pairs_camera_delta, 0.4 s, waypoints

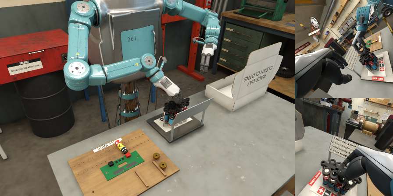R 133 13 985, 35 62 70, 56 46 -69, 2, tips 16 35 124, 16 57 125, 7 45 64. L 267 -127 1044, -10 97 20, 23 -17 96, 30, tips 15 -24 124, 24 -69 125, 6 -69 125. Base. Camera 1557, 0 -83 -55

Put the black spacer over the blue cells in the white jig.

R: position x=-2 y=+5 z=+4 rotation rx=-0.8 ry=+2.4 rz=-0.3 grip=-2 thumb thumb_x=+1 thumb_y=+6 thumb_z=-2 index index_x=+1 index_y=-6 index_z=-2 middle middle_x=+0 middle_y=+0 middle_z=+0 | L: position x=+0 y=+0 z=+0 grip=-1 thumb thumb_x=+0 thumb_y=+0 thumb_z=-1 index index_x=+0 index_y=+0 index_z=+0 middle middle_x=+0 middle_y=+0 middle_z=+0 | base forward=+0 left=+0 turn_left=+0.0
